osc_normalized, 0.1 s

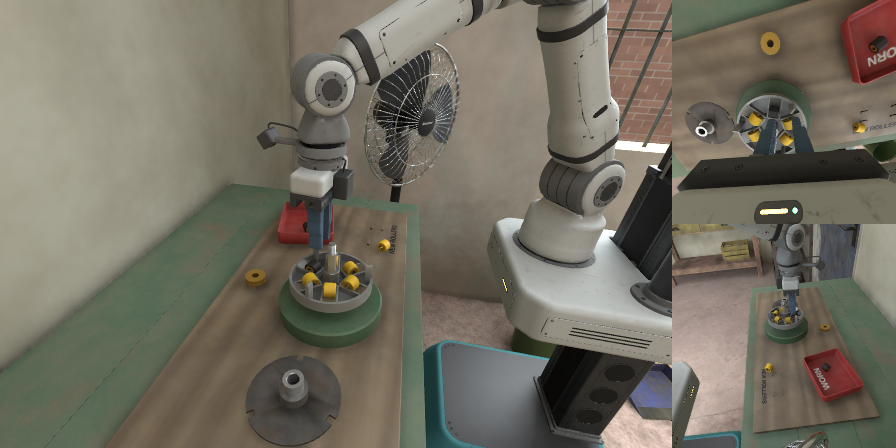R 529 293 130, 0 0 -100, -12 -99 0, 23. Camera 416 734 413, 17 -85 -50, -98 -22 3

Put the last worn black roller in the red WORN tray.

[0.010, 0.028, -0.006, 0.005, 0.001, -0.093, 0.59]
